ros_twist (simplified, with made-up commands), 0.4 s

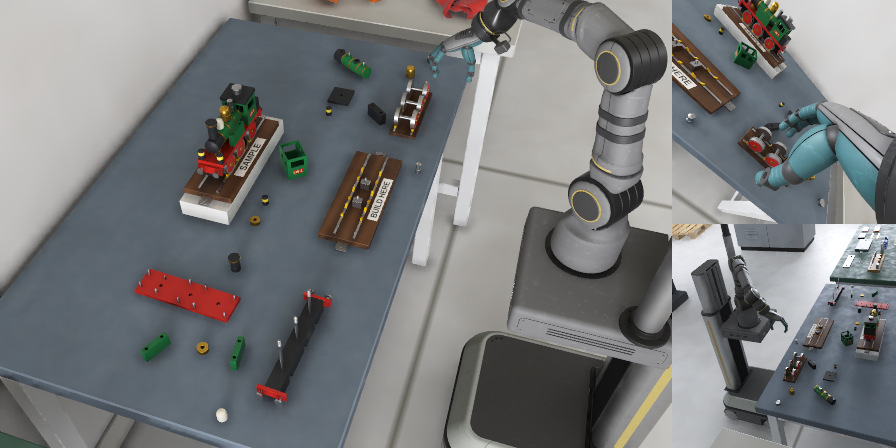R 397 -256 189, 0 0 -100, 100 0 0, 59, tips 13 4 105, 20 76 105, 5 76 105. Base. Camera 254 996 1061, 21 -64 -74, -95 -30 -1

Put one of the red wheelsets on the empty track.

twist: {linear: {x: 0.157, y: -0.027, z: -0.165}, angular: {x: 0.00, y: 0.00, z: 0.00}}
gripper: {position: 0.061}
thumb: {thumb_x: 0.000, thumb_y: -0.007, thumb_z: -0.001}
index: {index_x: 0.000, index_y: -0.002, index_z: -0.001}
middle: {middle_x: 0.000, middle_y: 0.002, middle_z: 0.000}
cmd_vel: {linear: {x: 0.000, y: 0.000}, angular: {z: 0.000}}
